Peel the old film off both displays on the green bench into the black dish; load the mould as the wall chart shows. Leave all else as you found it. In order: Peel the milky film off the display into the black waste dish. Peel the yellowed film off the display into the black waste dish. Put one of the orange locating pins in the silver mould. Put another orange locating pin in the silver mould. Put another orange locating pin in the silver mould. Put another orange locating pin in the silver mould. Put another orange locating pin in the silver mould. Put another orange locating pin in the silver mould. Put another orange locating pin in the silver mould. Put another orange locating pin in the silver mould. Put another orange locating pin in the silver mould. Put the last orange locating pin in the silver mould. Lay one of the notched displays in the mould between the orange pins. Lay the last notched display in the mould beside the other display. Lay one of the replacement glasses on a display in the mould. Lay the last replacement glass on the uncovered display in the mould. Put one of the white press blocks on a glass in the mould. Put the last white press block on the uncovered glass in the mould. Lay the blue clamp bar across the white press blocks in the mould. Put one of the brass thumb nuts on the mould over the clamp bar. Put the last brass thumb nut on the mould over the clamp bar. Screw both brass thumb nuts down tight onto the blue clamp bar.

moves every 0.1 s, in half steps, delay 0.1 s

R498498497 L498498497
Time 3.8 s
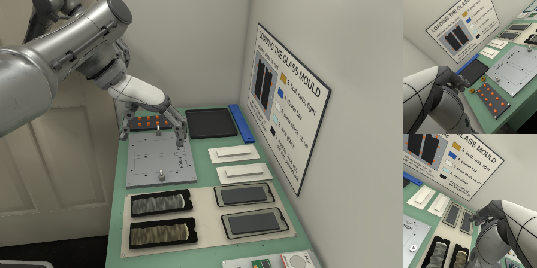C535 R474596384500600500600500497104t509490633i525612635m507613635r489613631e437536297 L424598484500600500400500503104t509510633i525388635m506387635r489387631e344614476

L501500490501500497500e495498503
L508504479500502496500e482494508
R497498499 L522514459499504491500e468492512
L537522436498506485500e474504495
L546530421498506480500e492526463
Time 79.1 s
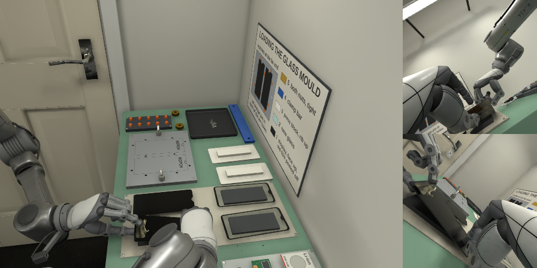C535 R499650360511587547490454588000t522547587i519551634m507547580r489544572e433608259 L465644359590544499456590501010t515468634i517431635m507453581r489456571e361645433

hold
hold
Ri503487494 L500500500
Ri502488495
Ri502488495
Ri501489495
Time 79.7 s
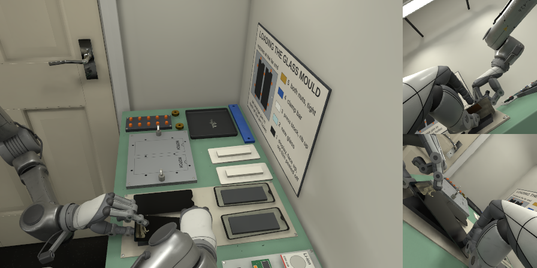C535 R500650360512587547490453588000t522547587i522551634m507547580r489544572e434608259 L467645360590544498456590500010t515468634i517431635m507453581r489456571e362645433

Ri498489494 L499500498
Ri499491495
Ri502491495
Ri502489495
Ri502490495
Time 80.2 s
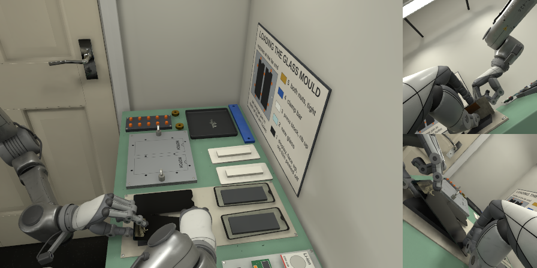C535 R499650360511587547490454588000t522547587i519550634m507547580r489544572e433608258 L466645359590544499456590501010t515468634i517431635m507453581r489456571e362645433

Lt500499500i500501500
Ri501491496 Lt500496500i500505500
hold
Lt501496500i501505500
Ri502490496 Lt501497500i501505500
Ri501490496 Lt501497500i501505500
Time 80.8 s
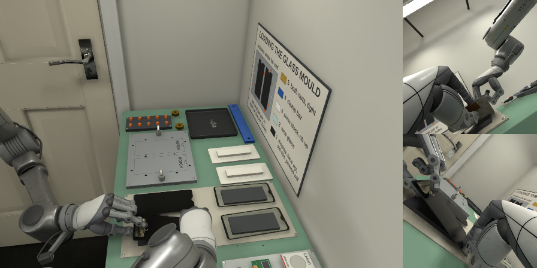C535 R499650360511587547490454588000t522547587i519550634m507547580r489544572e433608258 L466645359590544499456590501002t516463634i517437636m507453581r489456571e362645433

Lt500497500i500505500
Ri502490496 Lt500497501i500506500
Ri501491496 Lt501497500i501507499
Ri501492497 Lt501496500i502509498
Lt501495500i501505499
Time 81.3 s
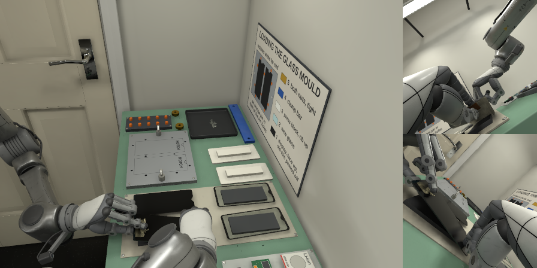C535 R499650359511588547490454588000t522547587i519550634m507547580r489544572e433608258 L466644359590544499456590501000t517459634i518440637m507453581r489456571e362645433

hold
Ri500493497 Lt500498499i500507498
Lt501491497i502515495m500500498r500500499
Lt502485494i504521492m500500496r500500497
Ri500493497 Lt502482494i504524491
Lt502483493m500500497r500500497
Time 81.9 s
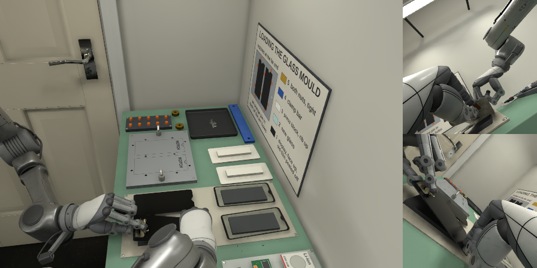C535 R499650359511588547490454588000t522547587i519551634m507547580r489544572e433608258 L467644359590544499456590500000t517457634i521441637m507453577r489456569e362645433

Lt502483493m500500497r500500497
Ri500494497 Lt502482493m500500497r500500497
L496502500t502482493m500500497r500500497
Ri500493497 L491502501t502482493m500500497r500499497
Ri499495498 L488500500t502482493m500500497r500499497
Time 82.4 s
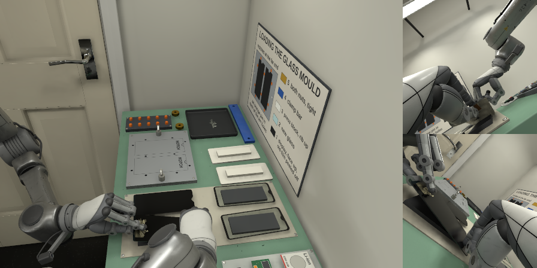C535 R499650359511587547490454588000t522547587i519551634m507547580r489544572e433608258 L466644359590544499456590500000t517458634i519442636m507453572r489456564e362645433

L484500500t502482493m500500497r500499497
Ri500494498 L481498500500500500500t502482493m500500497r500499498
Ri500493497 L481498500t502482493m500499498
L483498499t502482493m500499498r499498499
L483498499t502482493m500499499
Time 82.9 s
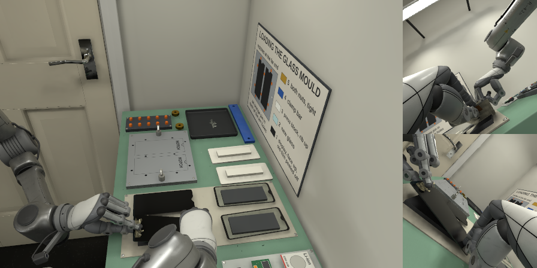C535 R499650359511587547490454588000t522547587i519551634m507547580r489544572e433608258 L463644359590543499457590500000t517458634i519442636m507452568r489454561e360645433

L483498499t502482493
L483498499t502482493
L483498499t502482493
L486498499t502482493
L491500501t501485495i501518493
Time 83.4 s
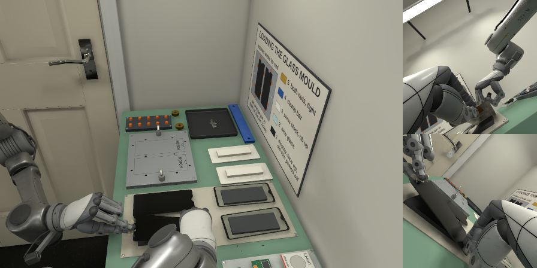C535 R499650359511587547490454588000t522547587i519551634m507547580r489544572e433608258 L459643358590544499456590500000t517458634i519443636m507452568r488453560e357646433

Lt502484494i502519492m500500501r501501501
Lt502482494i504520492
Lt502481493i504521491
Lt502481493
Ri501492497 Lt502482493m500500499r500499499
L502500503t502482493
Ri501491496 Lt502482493
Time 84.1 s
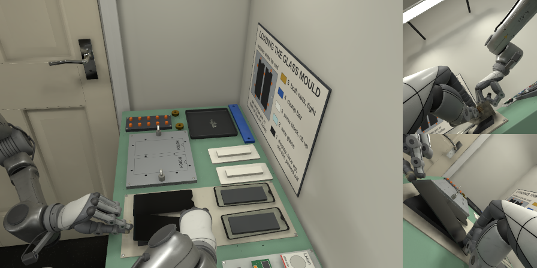C535 R499650359511587547490454588000t522547587i519551634m507547580r489544572e433608258 L459643358590544499456590501000t517458634i518443636m507452568r489453560e357646433

Ri501492497 L500500504t502482493
Lt502482493
Ri500493497 Lt502482493
Ri500494497 Lt502482493
L497498502t502480493i504522491
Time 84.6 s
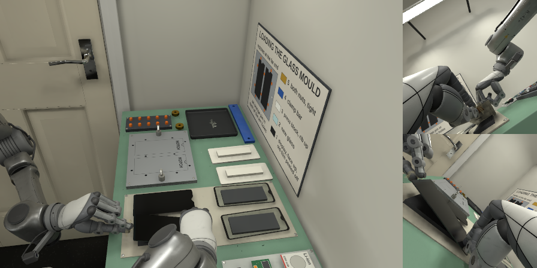C535 R499650359511588547490454588000t522547587i519550634m507547580r489544572e433608259 L459643359590544499456590501000t517458634i518443636m507452568r489453560e357646434

L488496500t502480493
L480494498t502480493
L476492498501500502500t502480492
L474490499501502509500t502480492
L471486498501508518500t502480492e471500506
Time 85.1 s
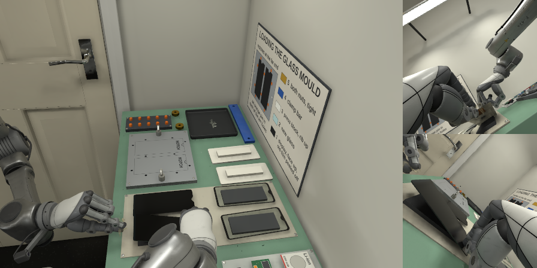C535 R499650360511588547490454588000t522547587i519550634m507547580r489544572e433608259 L454641358589546498454589501000t517458635i518443636m507452568r489453560e352646433

L466482497503510524500t502480492
L463478496504512526500t502480492
L461476497502512527500t502480493
L462476499502512527500t502480493
Ri500496498 L463476496502512527500t502480493
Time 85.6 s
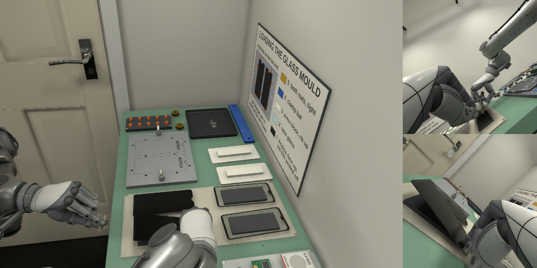C535 R499650360511588547490454588000t522547587i519550634m507547580r489544572e433608259 L444636357575566491435575509000t517458635i518443636m507452568r489453560e342646433

L463478496502512527500t502480492e495502496
L468482498503510524500t502480492
L476486498503508517500t502480492
L486492499502506511500t502480492
Lt502480493
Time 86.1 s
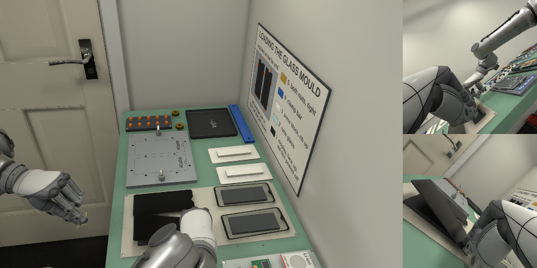C535 R499650360511588547490454588000t522547587i519550634m507547580r489544572e433608259 L435632356561578487424562517000t517458634i518443636m507452568r489453560e342647432

Ri499496499 Lt502480493
L501500502t502480493
Ri499497499 Lt502480492
L503498505501498502500t502480492
R492532507 L509494515501494502500t502480492
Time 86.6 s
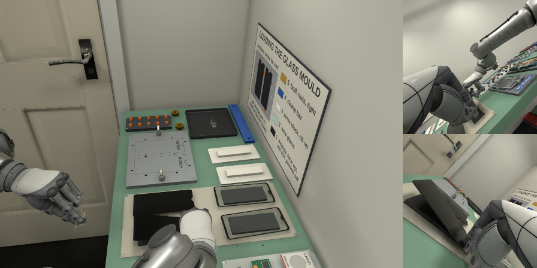C535 R499650359511588547490454588000t522547587i518552635m507547580r489544572e433608258 L435632355560579487423562517000t517458635i518443636m507452568r489453560e342647432

R491526508 L517488529498486501500t502480492
R490520506 L528480546498476501500t502480492
R489516504 L537474562499466503500t502480493
R489510504 L539470570501462502500t502480493e522504459
R489506504 L540468572501460502500t502480493e551500479
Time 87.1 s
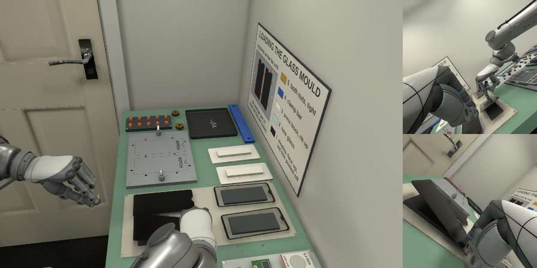C535 R499650359511588546490455589000t522547587i519551634m507547580r489544572e433608258 L443627369560580500420560499000t517458635i518443636m507452568r489453560e344648425

R489504504 L540470572501460502500t502480492e573496498
R490502503 L541474573501462502500t502480492e591488520
Ri499497499 L545478580500466504500t502480492e594482537
R494500501i499498499 L548482585499470505500t502480492e574482535
R497500502 L551488593497476506500t502480492e545486529
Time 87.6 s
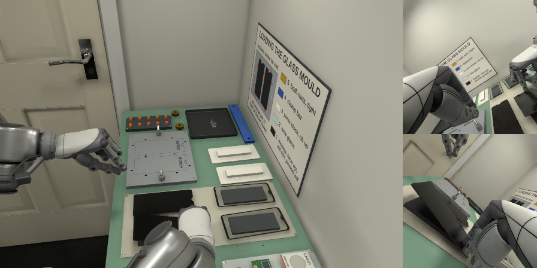C535 R498650360510588546490455589000t522547587i519550634m507547580r489544572e433607257 L455621389555582517422557473000t517458634i518443636m507452568r489453560e365645430

R497498502 L552494599497480506500t502480492e523492519
R496496500 L553500601497484506500t502480492
R497496499 L553504601497484506500t502480493
R498494501 L553504601497484506500t502480493
R500488500 L555504600495484508500t502480492
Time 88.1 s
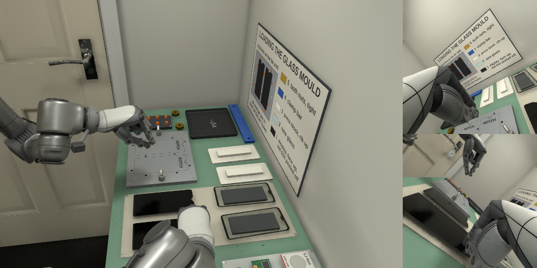C535 R498649360510588545490455589000t522547587i519548633m507547580r489544572e433607257 L470622415545586522424550460000t517458635i518443636m507452568r489453560e371642437

R500474500i499501500 L553504601495484508500t502480492e534478538
R498460501498500501500 L553504601497484506500t502480492e535476540
R498458504492502502500i500502501 L554504603496484505500t502480492e538476536
R497460506485504506500i499505502 L554504603494484506500t502480492e540474532
R495458508476506510500i500502501 L553502601495484508500t502480492e542472531
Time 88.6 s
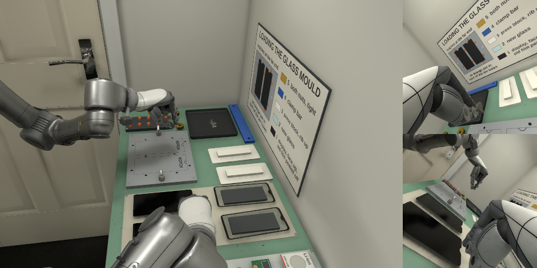C535 R498640360509591540492460591000t522547587i519550634m507547580r489544572e437601255 L484624441536591523427542447000t517458634i518443636m507452568r489453560e380637446

R493452509469506511500i500502501e545436508 L553502601497484506500t502480493e542468528
R492452510468508512500e547434516 L554504603497484506500t502480493e545466529
R493456509469508511500 L554504603497484506500t502480492e547464528
R494468506477506509500 L555504600496484505500t502480492e549460527
R495480503487504505500 L553508597496484505500t502480492
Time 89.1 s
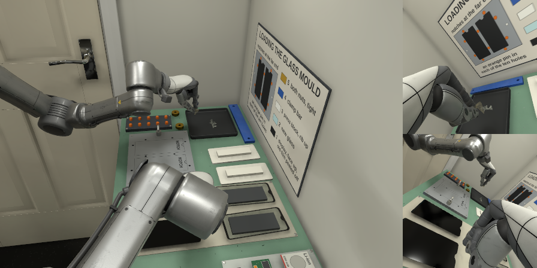C535 R496630361501599515501485599000t522547587i519551634m507547580r489544572e447586258 L499625468526594523433535435000t517458634i518443636m507452568r489453560e391628453

R497490502494502501500 L545522585496486505500t502480492
L535536567498490504500t502480492
R497498499500500500500 L522546545499494503500t502480492
L515554529t502480492
L507560517t502480493
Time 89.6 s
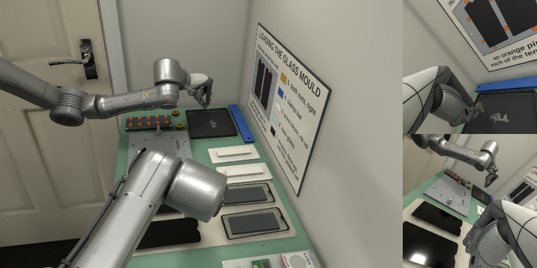C535 R496629362500599512502488599000t522547587i519551634m507547580r489544572e448585259 L507635483520595523437530429000t517458634i518443636m507452568r489453560e397623455

R499500498 L503560510t502480493
L502550503t502480492
L501536502t502480492
L500518500t502480492
Lt502480492
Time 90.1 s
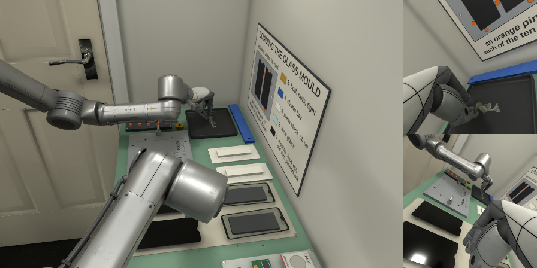C535 R496629361500599512502488599000t522547587i519551634m507547580r489544572e448585259 L509647485520595523437531429000t517458634i518443636m507452568r489453560e395625453

L497498499t502480492
Lt502480492
Lt502480492
Lt502480492
R496498498 L496496498t502480492
Lt502480493
L496496498t502480493
Lt502480492
Lt502480492
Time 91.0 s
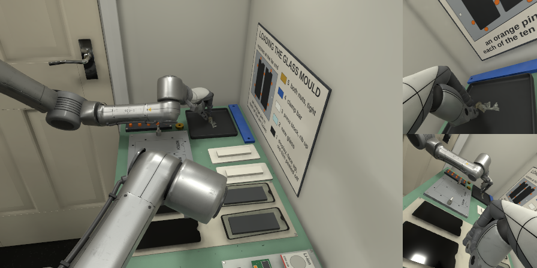C535 R496629361500599512502488599000t522547587i519551634m507547580r489544572e447585258 L508647485520595523437531429000t517458634i518443636m507452568r489453560e395625453

Lt502480492
Lt502483493i504519492m500500501r500501501
Lt500495497i501505497m500501505r500502505
Lt498510500i499489500m500502508r500503509
Lt497515500i498481500m500501507r500501507
Lt497516501i498483500r500501506
Lt499508500i500492499m500500502
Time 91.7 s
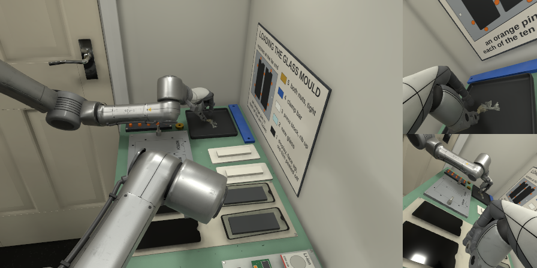C535 R496629361500599512502488599000t522547587i519551634m507547580r489544572e447585258 L508647485520595523437531429014t515471634i516427636m507453576r489456569e395625453

R497500499 Lt500502500i500499500m500500502
Lm500500502
Lm500500502
Lm500500502
L497496499
L497490499
L497486499
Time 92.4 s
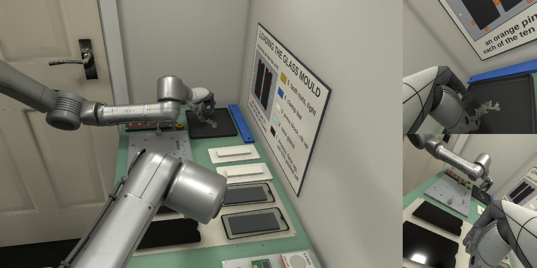C535 R496629361500599512502488599000t522547587i519551634m507547580r489544572e447585258 L508647485520595523437531429017t515473634i516426636m507454579r489456571e395625453

L499484498
L494480494
L488472484e500498504
L479460473
L469446460
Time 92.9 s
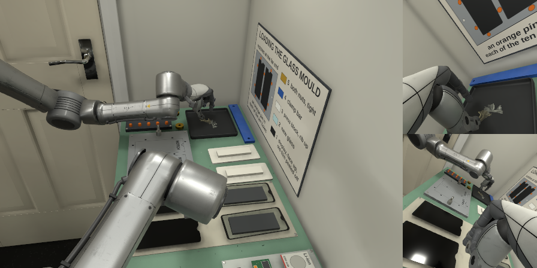C535 R496629361500599512502488599000t522547587i519551634m507547580r489544572e447585258 L507641482520595523437531429017t515473634i516426636m507454580r489456571e394625454

L468442458
L475454466
L483472480
hold
hold
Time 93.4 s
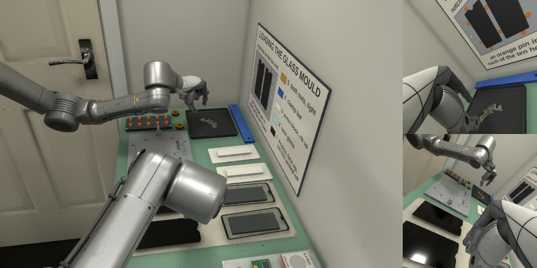C535 R496629361500599512502488599000t522547587i519551634m507547580r489544572e447585258 L501631475521595523437531429017t515473634i516426636m507454580r489456571e394627452

hold
hold
Lt500501500i500499500
Lt498509502i499489502
Lt496522502i499476502
Lt495530500i500471500
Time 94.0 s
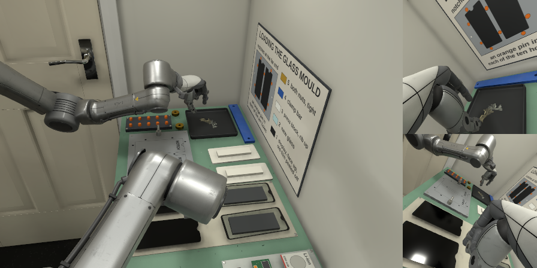C535 R496629361500599512502488599000t522547587i519551634m507547580r489544572e447585258 L501631475520595523437531429033t513483636i515413638m507453580r489456571e394627452

Lt496527497i501475496
hold
Lt499507498
hold
hold
L489496502498502501500t501495500i500503500
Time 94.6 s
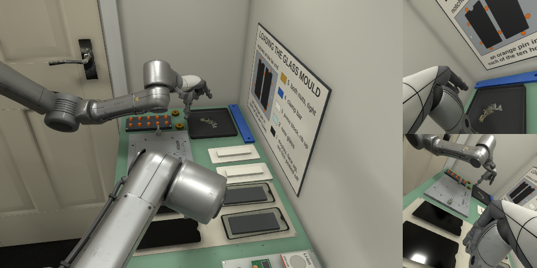C535 R496629361500599512502488599000t522547587i519551634m507547580r489544572e447585258 L501631475520595523437531429071t509510633i516390635m507453580r489456571e394626452

L479498503495502503500t501491501i500506501
L470498504494502506500t502490500i500508500
L466498506492504507500t502490500i500505499
L466500506492504507500t502490498
L467500508492502507500t502490495i500504499
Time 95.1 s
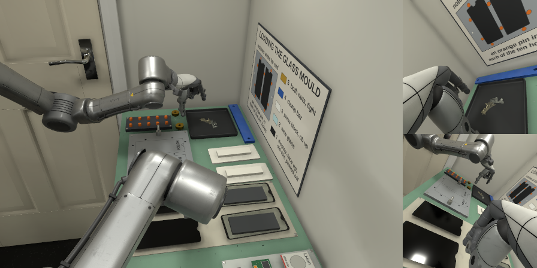C535 R496629361500599512502488599000t522547587i519551634m507547580r489544572e447585258 L494631476517597518434525429053t511496634i517402636m507453580r489456571e390628454

L467498508493502509500t503490492i500507496e488498514
L466498506493504509500t503490490i500510492
L466498506492504507500t502490493i500510490
L468498505492502507500t502491497i500509492
L468498505494502506500t501493500i500509496
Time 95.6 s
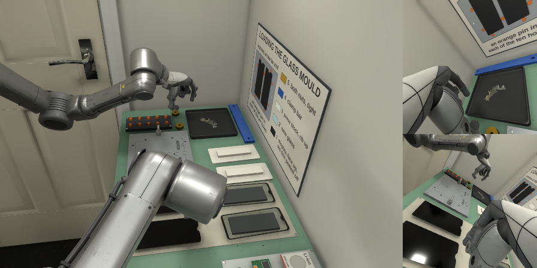C535 R496629361500599512502488599000t522547587i519551634m507547580r489544572e447585258 L486631477511599511431516430028t515479622i517415626m507453580r489456571e385628457

L468500505494504506500t501496500i501510499
L467500508492504507500i501510500
L469504507493504509500t500498500i501510500
L472506503494502506500t501497500i501506500
L477508500496500505500t501494500i501505500
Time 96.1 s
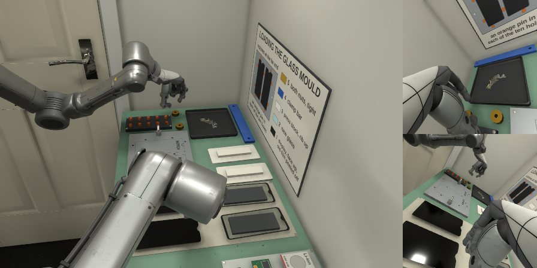C535 R496629361500599512502488599000t522547587i519551634m507547580r489544572e447585258 L478632479505600505428507431015t516474622i518431624m507453580r489456571e381629459

L481510500
L484510500t501495500
L486512499t500499500i500501499
L486512496t500497499i500504498m500500499r500500499
L489512497t500498500i499500500m500499501r500500501
